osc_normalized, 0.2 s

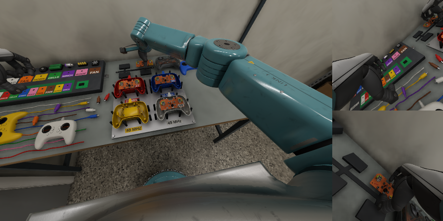R 735 2 9, 0 0 -100, 100 1 0, 28, tips 16 17 106, 16 77 108, 6 44 74. L 528 361 142, 0 0 -100, -100 0 0, 28, tips 16 -17 107, 16 -77 108, 6 -43 74. Base. Camera 199 -13 400, 50 -10 -86, -19 -98 0

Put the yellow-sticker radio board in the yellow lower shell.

[0.002, 0.001, -0.031, 0.000, 0.000, 0.000, 0.42, 0.000, 0.000, 0.000, 0.000, 0.000, 0.000, 0.000, 0.000, 0.000, 0.000, 0.000, 0.000, 0.000, 0.000, 0.000, 0.41, 0.000, 0.000, 0.000, 0.000, 0.000, 0.000, 0.000, 0.000, 0.000, 0.000, 0.000, 0.000]
